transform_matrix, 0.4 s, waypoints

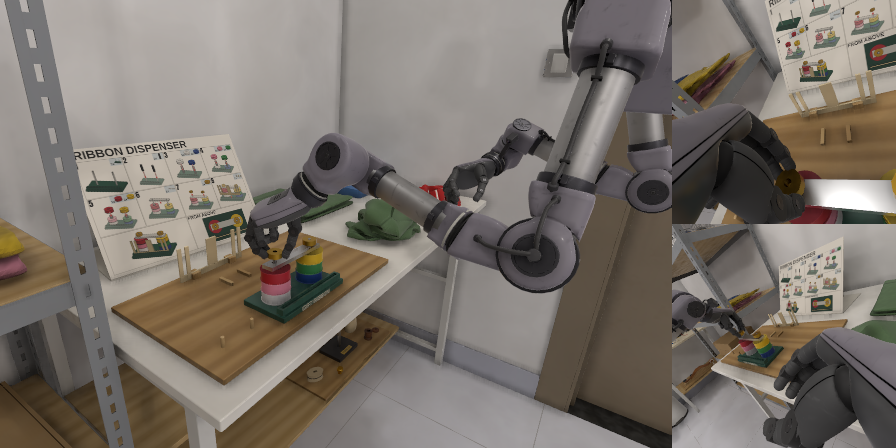R 271 -42 175, -30 81 -50, 94 34 0, 29, tips 15 25 125, 22 69 126, 5 69 125, -13 70 122, -33 70 109. L 486 400 128, 13 -6 -99, -86 -50 -8, 22, tips 15 -25 125, 22 -62 125, 5 -62 125, -12 -43 56, -28 -40 51. Base. Camera 17 890 437, 52 -78 -35, -82 -57 3
right matrix: -0.172 0.940 -0.296 0.271 0.468 0.342 0.815 -0.042 0.867 0.002 -0.498 0.175; gripper: 0.029; thumb: 0.015 0.025 0.125; index: 0.022 0.069 0.126; middle: 0.005 0.069 0.125; ring: -0.013 0.070 0.122; little: -0.033 0.070 0.109
left matrix: 0.487 -0.864 0.129 0.486 -0.865 -0.497 -0.064 0.400 0.120 -0.081 -0.989 0.128; gripper: 0.022; thumb: 0.015 -0.025 0.125; index: 0.022 -0.062 0.125; middle: 0.005 -0.062 0.125; ring: -0.012 -0.043 0.056; little: -0.028 -0.040 0.051
base: 0.000 0.000 0.000

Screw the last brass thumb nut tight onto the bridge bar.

right matrix: -0.171 0.940 -0.294 0.271 0.470 0.340 0.814 -0.042 0.866 0.001 -0.500 0.174; middle: 0.005 0.068 0.125; little: -0.033 0.071 0.109
left matrix: 0.490 -0.866 0.098 0.486 -0.867 -0.496 -0.050 0.400 0.092 -0.061 -0.994 0.123; gripper: 0.007; thumb: 0.016 -0.035 0.123; index: 0.022 -0.058 0.124; middle: 0.005 -0.056 0.123; ring: -0.011 -0.041 0.057; little: -0.027 -0.040 0.051
base: 0.000 -0.001 0.000
